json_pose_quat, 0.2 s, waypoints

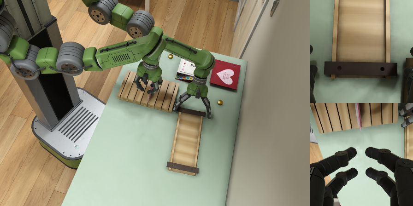R 507 89 219, -4 -1 -100, 97 23 -4, 12, tips 19 -14 147, 18 14 147, -18 14 146, -18 -14 146. L 686 204 46, 20 -46 -87, -91 -41 0, 126, tips 19 80 144, 18 -80 144, -18 -80 143, -18 79 144. Base. Camera 884 -482 1219, -26 45 -85, 81 58 6
{"right": {"position": [0.507, 0.089, 0.219], "rotation": [0.013, -0.621, -0.784, 0.018], "gripper": 0.012, "thumb": [0.019, -0.014, 0.147], "index": [0.018, 0.014, 0.147], "middle": [-0.018, 0.014, 0.146], "ring": [-0.018, -0.014, 0.146]}, "left": {"position": [0.686, 0.204, 0.046], "rotation": [0.141, 0.810, -0.526, 0.217], "gripper": 0.126, "thumb": [0.019, 0.080, 0.144], "index": [0.018, -0.080, 0.144], "middle": [-0.018, -0.080, 0.143], "ring": [-0.018, 0.079, 0.144]}, "base": [0.000, 0.000, 0.000]}

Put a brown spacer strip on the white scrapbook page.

{"right": {"middle": [-0.018, 0.015, 0.146], "ring": [-0.018, -0.014, 0.147]}, "left": {"position": [0.687, 0.204, 0.029], "thumb": [0.019, 0.075, 0.146], "index": [0.018, -0.076, 0.146], "middle": [-0.018, -0.076, 0.146], "ring": [-0.018, 0.075, 0.146]}}
